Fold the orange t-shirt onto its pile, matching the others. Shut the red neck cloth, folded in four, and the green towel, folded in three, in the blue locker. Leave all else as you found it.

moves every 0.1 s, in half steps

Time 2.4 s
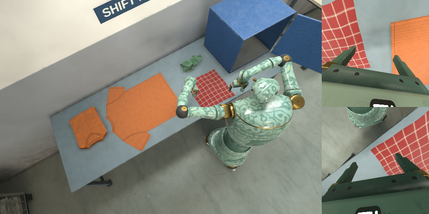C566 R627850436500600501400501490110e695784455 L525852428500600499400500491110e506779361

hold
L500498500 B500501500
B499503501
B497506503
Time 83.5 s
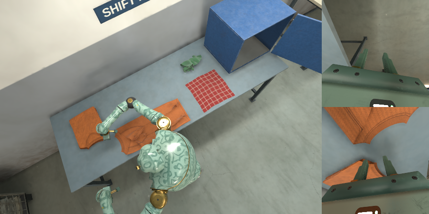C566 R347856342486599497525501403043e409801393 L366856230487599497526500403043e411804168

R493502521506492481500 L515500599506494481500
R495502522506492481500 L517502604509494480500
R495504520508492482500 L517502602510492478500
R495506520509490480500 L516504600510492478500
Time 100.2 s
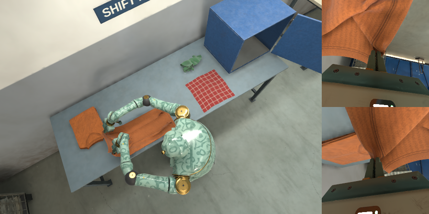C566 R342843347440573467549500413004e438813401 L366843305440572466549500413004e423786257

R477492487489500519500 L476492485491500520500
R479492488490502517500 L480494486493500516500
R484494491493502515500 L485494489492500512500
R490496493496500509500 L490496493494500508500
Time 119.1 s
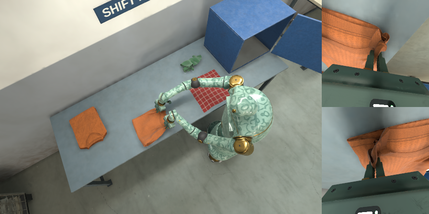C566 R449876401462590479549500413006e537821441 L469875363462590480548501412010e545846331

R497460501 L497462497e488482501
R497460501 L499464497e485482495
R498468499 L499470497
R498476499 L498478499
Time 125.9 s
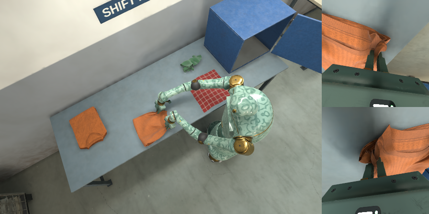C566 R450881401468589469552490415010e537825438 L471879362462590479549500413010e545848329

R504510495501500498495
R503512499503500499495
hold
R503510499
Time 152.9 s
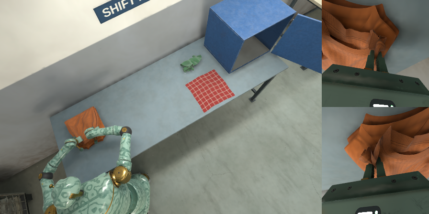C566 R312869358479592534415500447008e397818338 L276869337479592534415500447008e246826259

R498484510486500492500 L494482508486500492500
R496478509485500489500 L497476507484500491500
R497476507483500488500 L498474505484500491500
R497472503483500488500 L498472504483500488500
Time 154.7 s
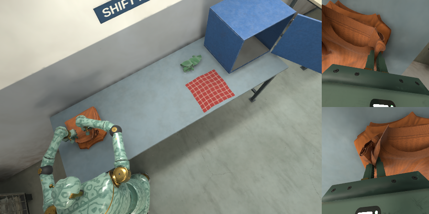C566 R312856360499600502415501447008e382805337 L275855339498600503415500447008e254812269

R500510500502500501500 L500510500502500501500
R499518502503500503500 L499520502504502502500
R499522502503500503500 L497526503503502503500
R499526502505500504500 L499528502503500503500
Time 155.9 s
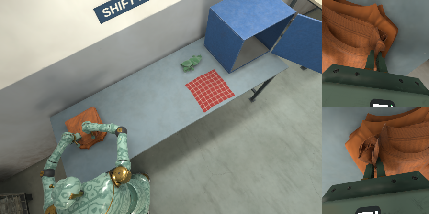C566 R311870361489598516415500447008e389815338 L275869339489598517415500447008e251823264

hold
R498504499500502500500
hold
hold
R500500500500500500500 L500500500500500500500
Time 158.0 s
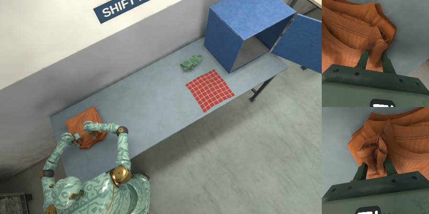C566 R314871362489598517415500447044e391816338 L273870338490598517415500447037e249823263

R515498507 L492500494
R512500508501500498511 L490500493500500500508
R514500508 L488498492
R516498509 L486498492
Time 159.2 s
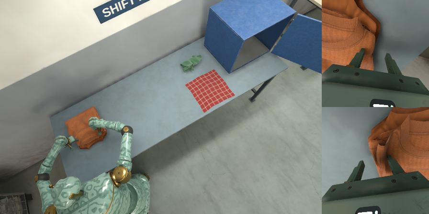C566 R325869369490598517415500447066e401815339 L263868332489598517415500447059e241823256

R526470510505500502500 L480470482503500503500
R525460507505500502497 L484460482505500502500
R520454500505500502500 L490454484505500502500
R515450496505500502500 L495450487505500504500
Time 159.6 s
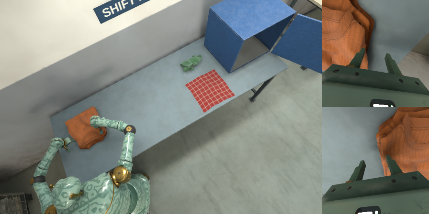C566 R330861371488597520415500447060e407811339 L259861329487597520415500447059e237819252

R511446490505500502500 L501446487505500504500
R511442485505500502500 L507442485505500504500
R512436479505500504500 L512438483505500502500
R513432475505500504500 L514434484505500502500
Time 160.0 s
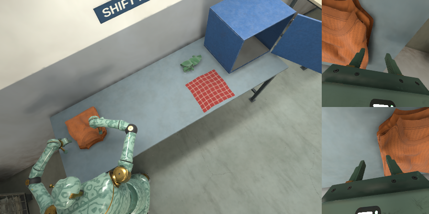C566 R333849368485596524415500447060e412805339 L261849326485596525415500447059e234812251

R514432473505500502500 L515432482505500502500
R514436473505500502500 L515434482505500504500
R510450478504500502500 L513448486503500503500
R507464485502500501500 L509464491502500501500e500480500
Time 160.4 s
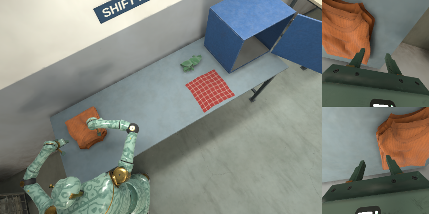C566 R335836363482594528415500447060e416798338 L263836323482594528415500447059e233803250

R503482493 L504482495e500494500
L501494498500500500500
hold
hold
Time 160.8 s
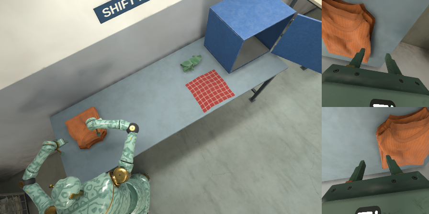C566 R336834362483594528415500447060e416797338 L264833322482594528415500447059e233802250

B501498500
B505492500
R502500501 B510484501
B514479501
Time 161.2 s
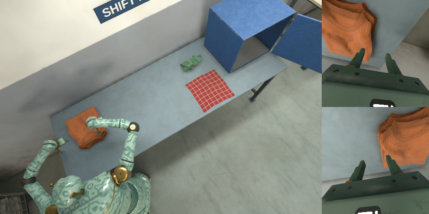C566 R337833365483594529415501447060e418797342 L265833325482594529415500447059e235802253

B515477500
B514479500
B511484501
B506491501
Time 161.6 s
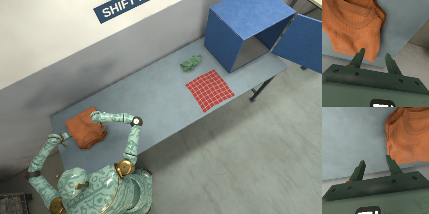C566 R342834375482594528415500447060e422797351 L270833335482594528415500447059e239802262

hold
hold
hold
hold
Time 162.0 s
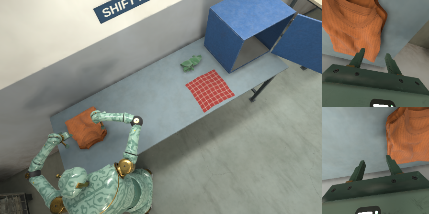C566 R342833376483594528415500447060e423797352 L270833335482594528415500447059e240802263

hold
hold
R488500497498500499500 L493500510502500501500
R474504495496500498495 L484504526505500502497
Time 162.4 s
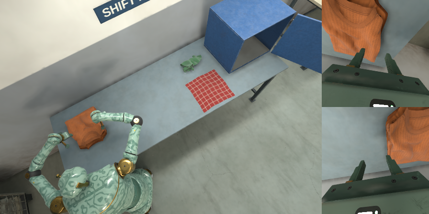C566 R342834376483594528415500447060e422797352 L270833336482594529415500447059e240802263

R455510493495502498500 L469512545508502506500
R443516490493502497496 L458516558510502507500
R436520486494502495500 L455518565513502506500
R437522485492502494496 L456520568516502509496
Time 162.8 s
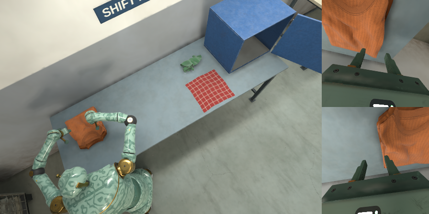C566 R330837374486596523415500448051e409797353 L262837348479591535415500448056e243808267

R442524483491502496500 L457524566517502510500
R448528483491502496496 L459526561517502510497
R456530485491502496500 L464528556516502509500
R463530485491502496496 L465528552516502509497
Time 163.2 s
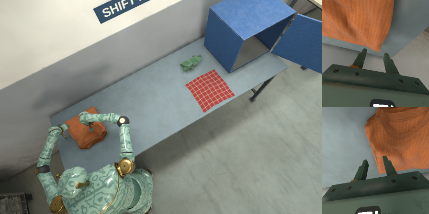C566 R320842371490598517414500449043e396798352 L255842360474586543414500449049e247814270

R471532487491502496500 L470530548517504510500
R478534490493504497497 L473530540517504510500
R486534492493502497500 L477532536516502509500
R493534492493502497500 L482534531513502506500
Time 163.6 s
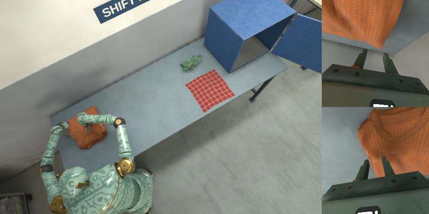C566 R314851368494599510413500451036e389801351 L248850371470579553413500451046e249819271

R501542492493502497500 L485540524509500504500
R508546488495500498500 L487544518505500502497
R511548485496500498500 L490546517504500502497
R512546483496500498500 L493546516504500502500
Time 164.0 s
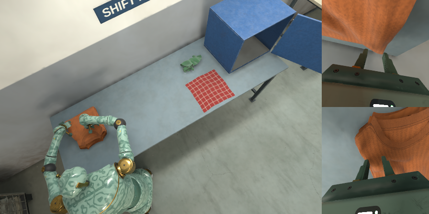C566 R314859366496600506413500451036e388807351 L245858375469576556413500451043e252823273

R512542483495500496500 L492544512
R512536483495500496500 L492536512
R512530483495500498500 L493532510
R512526483 L493528510
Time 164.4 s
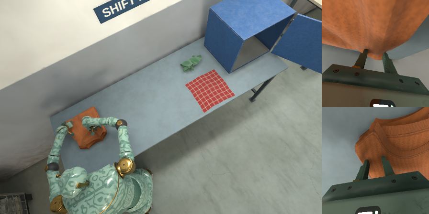C566 R317869363499600502413500452036e390811351 L243867378468576557413500451043e255826274

R512520483496500498500 L494520508
R512512483496500498500 L494512508
R512506483496500498500 L494506508
R512504483 L493502510
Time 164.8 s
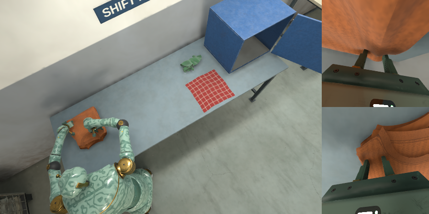C566 R319871360499600501413500451036e392813351 L242870380468575557413500452043e258826276

R512504483 L491502509
R511504485 L494502508
R508502486 L495502506
R507502490
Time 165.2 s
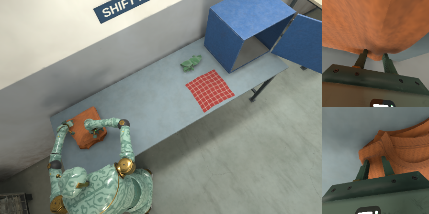C566 R321871357499600500413500451036e394812352 L241870382469575558412500452043e260825278

hold
L497502501
hold
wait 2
R503490499500500500500 L498488499
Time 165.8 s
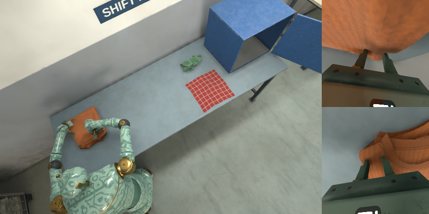C566 R321871356500600500413500451036e394812352 L241870382469575558412500452043e260825278

R504474500502500501500 L498472499
R506454501504500502500 L500450496
R506438501505500502500 L504434491
R507434503507502503500 L507432485498500499500
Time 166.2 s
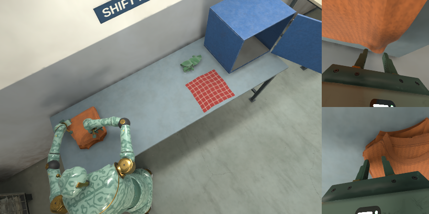C566 R322863356498600503413500451036e396807353 L241861382468575558413500451043e257822277

R511442505509500504500 L507442479493500497500e484470497
R513446506509500504500e521476503 L511446472489500495500e483470494
R515448505509500504500 L515450463487500494500e480474491
R517452506511500505500 L516452455488500492500
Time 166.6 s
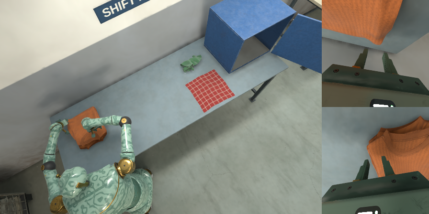C566 R325851358495599510412500452036e400801353 L243850376470580553413500451043e253817275

R518452508511500505500 L520454446486500492500
R520454509509500504500 L523456436485500493500
R523458508509500504500 L524460427485500493500
R526464510510500507500 L526466419486500492500
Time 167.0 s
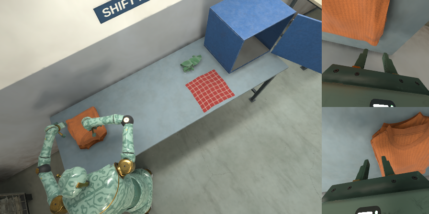C566 R329841360491598517413500451036e406795353 L247841363474585545413499451043e247814270

R528466511510500507500 L529468412484500491500
R530470511511500505500 L533472403484500491500
R530476511511500505500 L535478397485500493500
R530482511509500504500 L534486395485500493500
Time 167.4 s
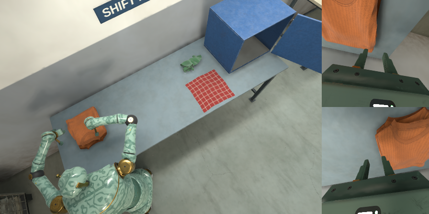C566 R335835362486596525413500451036e415793353 L254835343479590537413500451043e238810260

R530488511507500503500 L532490400485500493500
R525492509507500503500 L525496421487500494500
R517496506 L518498445492500494500
R507500503502500501500 L511500472
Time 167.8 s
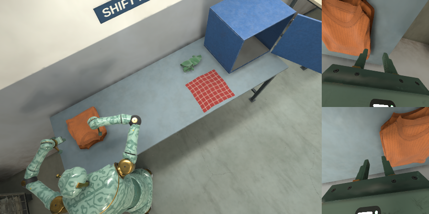C566 R340833364484594529413500451036e421793352 L259833327482593531413500451043e232805251

R502500501
L501502498
hold
L502500496
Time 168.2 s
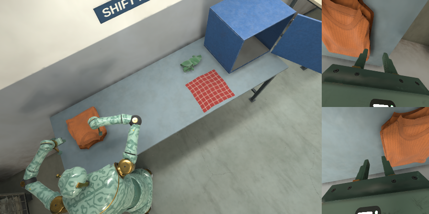C566 R340834365484594530413500451036e421793352 L259834326483594530413500451043e232805250

R502500496500496500500 L504500495497504501500
R502504490499490497500 L508502493497510501500
R505506485500484496500 L513506486496518500500
R505508478498476495500 L515510481495524502500
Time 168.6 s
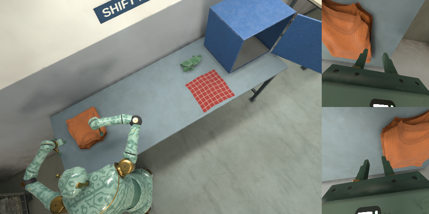C566 R341834363483594528416501446036e422794352 L261834324485594529409499458043e232806250

R507510475499472493500 L517510477495528502500
R510512474499470493500 L520510476493530501500
R510512474497470492500 L520512476492530503500
R510512474497470492500 L520512476492530503500
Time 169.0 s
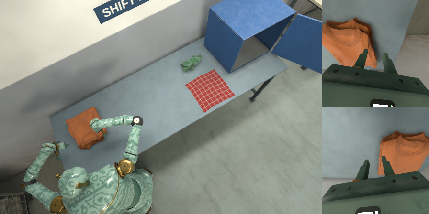C566 R343837357483596522432505427036e423796352 L265837318490596527402495481043e231808248

R508512473497468492500 L520512474492532503500
R508510473497468492500 L518510475493532501500
R508512473499470493500 L518512475491532500500
R510512474498470495500 L518512475490530502500e499514497
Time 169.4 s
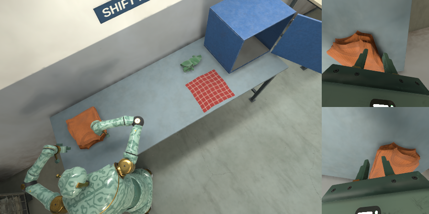C566 R344840351484597517451507413036e424798352 L269840313495597523400493505043e230810246

R510512474496468494500 L520512474492530503500
R510512474497468492500 L520512474493530501500
R508510473499470493500 L518510475493530501500
R509510471499470493500 L518510475492532503497
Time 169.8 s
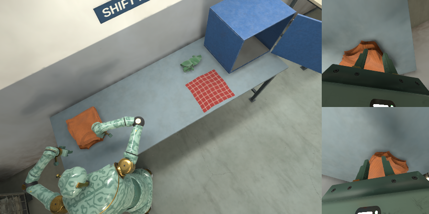C566 R346842346485598512473507404036e425800352 L273843308498598519404493528043e230812245

R510512474497470492500e497516501 L520512474492532503500
R512512474497470492500 L520512474492530503500
R510512474497470492500 L518512475493530501500
R510512474499470493500 L518512475493530501500
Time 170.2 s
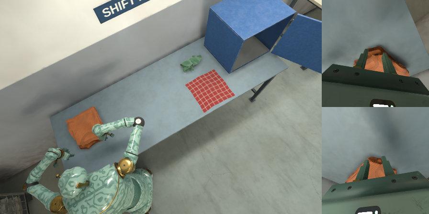C566 R348845340489599507496506400036e425803352 L277845303500599514413493550040e230813245

R510512474499468493500 L519512473491530500500
R510510474497468492500 L519510473490532502500e504512506
R510510474497470492500 L518510475492532503500e504512506
R510512474497470492500 L518512475493530501500
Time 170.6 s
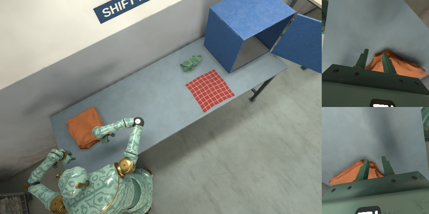C566 R350847336493600504517505401036e423805352 L281848298501600508426495567040e231816245

R512512474499470493500 L519512473493530501500
R512512474499470493500 L519512473492530503500
R509510475497472492500 L515510476492530503500
R507510479496474494500 L514508478493526501500
